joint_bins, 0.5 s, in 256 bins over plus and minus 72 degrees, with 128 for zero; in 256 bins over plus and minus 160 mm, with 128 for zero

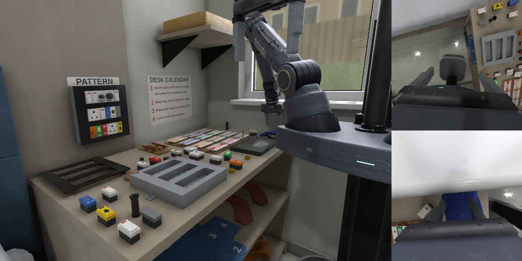R joints 109 30 -27 107 47 24 -5, -238 -522 861, -25 -8 -97, -31 95 0, 56. L joints -42 36 -5 73 -13 84 40, 444 -34 1147, 0 0 -100, 0 -100 0, 110. Torso joints 551. Base. Camera 777 249 1093, -53 -82 -21, -84 54 -3

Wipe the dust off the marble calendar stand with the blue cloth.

134 136 136 125 135 122 121 130 128 128 128 128 128 128 128 255 128 128 128 128
